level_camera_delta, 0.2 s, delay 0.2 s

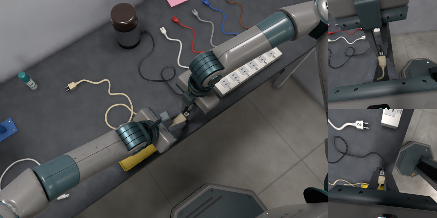R 73 892 304, -12 99 -11, 64 -1 -77, 21. L 39 889 275, 50 76 42, 64 0 -77, 28. Camera 944, -1 94 34, 100 1 0

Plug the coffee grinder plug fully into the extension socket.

R499499494499511501480 L503500502501501499473
